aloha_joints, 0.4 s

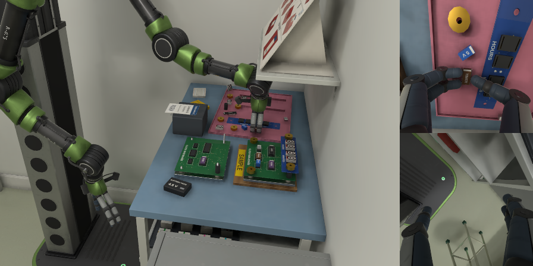R joints 1 -37 91 20 -71 31, 146 -205 602, 26 -13 -96, 70 -65 28, 126, tips 0 -75 146, 12 74 147, -12 74 147. L joints -19 33 53 -39 -98 -74, 629 104 811, 0 1 -100, 4 100 1, 14, tips 0 16 129, 12 -15 130, -12 -15 131. Torso joints 646. Base. Camera 598 -1119 1503, -12 85 -51, 99 15 2
[-0.334, 0.583, 0.918, -0.676, -1.706, -1.300, 0.11, 0.000, 0.016, 0.129, 0.012, -0.015, 0.130, -0.012, -0.015, 0.131, 0.011, -0.652, 1.597, 0.341, -1.240, 0.539, 1.00, 0.000, -0.075, 0.146, 0.012, 0.074, 0.147, -0.012, 0.074, 0.147, 0.646, 0.000, 0.000, 0.000]

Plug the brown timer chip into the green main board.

[-0.334, 0.582, 0.919, -0.675, -1.705, -1.300, 0.03, 0.000, 0.011, 0.129, 0.012, -0.010, 0.131, -0.012, -0.009, 0.131, 0.011, -0.652, 1.597, 0.341, -1.240, 0.539, 1.00, 0.000, -0.075, 0.146, 0.012, 0.074, 0.147, -0.012, 0.074, 0.147, 0.646, 0.000, 0.000, 0.000]
